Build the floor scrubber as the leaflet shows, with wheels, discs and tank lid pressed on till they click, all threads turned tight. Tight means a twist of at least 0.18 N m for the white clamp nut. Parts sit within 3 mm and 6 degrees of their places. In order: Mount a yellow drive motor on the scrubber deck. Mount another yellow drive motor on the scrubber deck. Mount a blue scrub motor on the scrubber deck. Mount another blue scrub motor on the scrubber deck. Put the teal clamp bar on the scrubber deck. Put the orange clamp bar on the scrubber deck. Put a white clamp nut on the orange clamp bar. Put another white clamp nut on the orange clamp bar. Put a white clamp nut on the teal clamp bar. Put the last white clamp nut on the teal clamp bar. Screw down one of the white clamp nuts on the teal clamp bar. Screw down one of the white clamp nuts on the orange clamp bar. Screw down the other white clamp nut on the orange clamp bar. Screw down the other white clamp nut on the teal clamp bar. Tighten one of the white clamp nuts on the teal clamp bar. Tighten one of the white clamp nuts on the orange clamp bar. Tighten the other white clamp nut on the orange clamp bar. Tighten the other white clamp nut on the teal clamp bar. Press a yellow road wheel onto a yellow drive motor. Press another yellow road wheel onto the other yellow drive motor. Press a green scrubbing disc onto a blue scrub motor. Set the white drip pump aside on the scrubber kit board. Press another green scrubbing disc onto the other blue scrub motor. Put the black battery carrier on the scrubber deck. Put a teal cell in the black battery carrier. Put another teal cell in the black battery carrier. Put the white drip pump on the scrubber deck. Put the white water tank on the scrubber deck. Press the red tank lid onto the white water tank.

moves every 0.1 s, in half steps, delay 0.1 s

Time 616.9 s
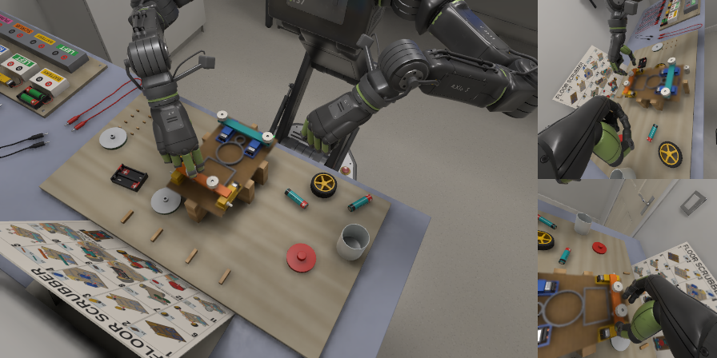C558 R463662365500600501540501409043t515518624i524575625m506576625r490540566l478538559e435632459 L531646367500600500597500525000t517460606i520448607m507456568r490459560l478460555e625622384

hold
hold
R502510502t500504500i500496500m501496500
R502524500500498500500t501509499i499496500m500495499r500500499l501501500e502506500
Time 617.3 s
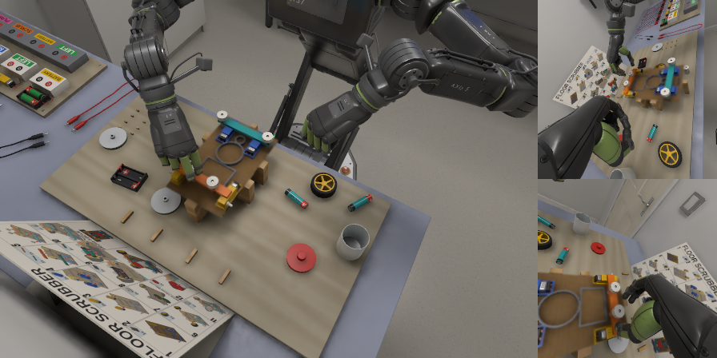C558 R463662365500600500541500409042t515518624i524575625m506576625r490540566l478538559e436632458 L531646367500600500597500525000t517460606i520448607m507456568r490459560l478460555e625622384

R502528500t500503500i500497500m500497500r500500501 Lt501499499
R500522502t501511498i499494499m500494498r500500499
R499512504t500499500i500499500m500499500r500500501
Rt500497501m500501501l500500501
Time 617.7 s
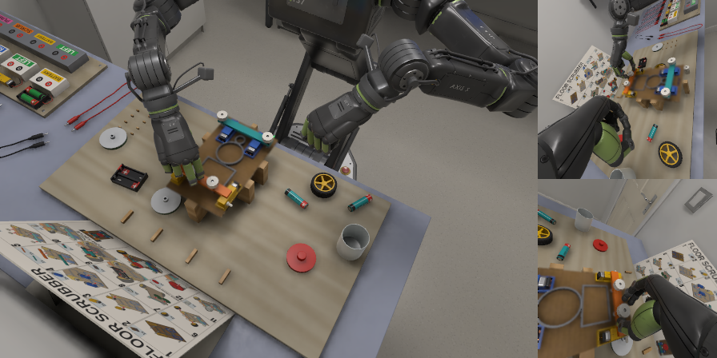C558 R463667364500600500542500409027t515527623i523569625m506569624r490540566l479539559e436634458 L531646367500600500597500525000t517460606i520448607m507456568r490459560l478460555e625622384

R499498504
Ri500501500
Rt500505500i500496500m500495500
Rt500506500m500494500
Rt500506500i500496501m500494500
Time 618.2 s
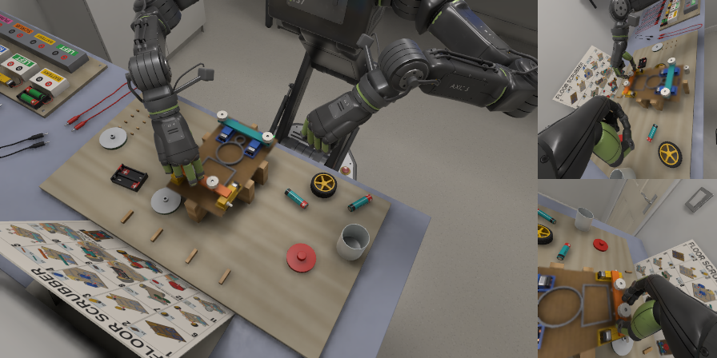C558 R463668364500600500542500409032t515523625i523570625m506570626r490540567l479539560e436634458 L531646367500600500597500525000t517460606i520448607m507456568r490459560l478460555e625622384

Rt500505500i500496500m500494500
Rt500505500i500495500m500494500
Rt500500499i500494500m500499500
Rt500508498i500496499m500495498r500500499l500500499
Rt502522492i499490496m500489494r500500497l500500498
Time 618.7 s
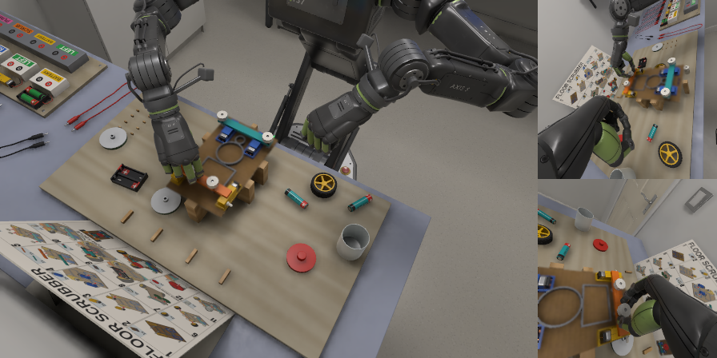C558 R463667364500600500542500409021t515528625i524564626m506564626r490540567l479539560e436634458 L531646367500600500597500525000t517460606i520448607m507456568r490459560l478460555e625622384

Rt504534486i498485494m499483492l501500497
Rt503527490i498488496m499486494r500500497
Rr500500497l501501497
Rt504527490i497487496r500500497
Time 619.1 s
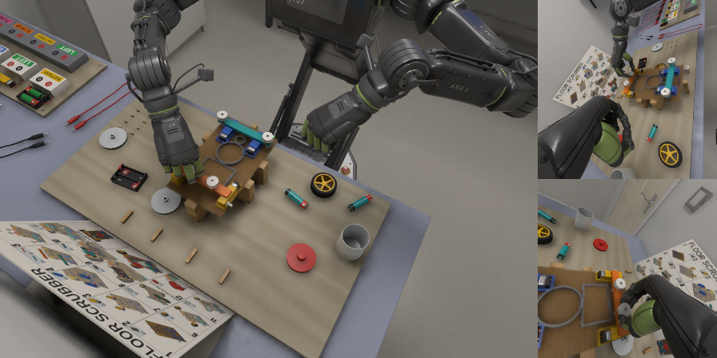C558 R463668364500600500542500409017t514531624i524563625m506563625r490540563l479539557e436634458 L531646367500600500597500525000t517460606i520448607m507456568r490459560l478460555e625622384

Rt504528489i498486495m500486494r500500497l500500498
Ri498486495r500500497l500500498
Rt505530487i498485494m499485493l500500498
R500496502500504500500t505531486i497484494m499484492r500501497l500501498
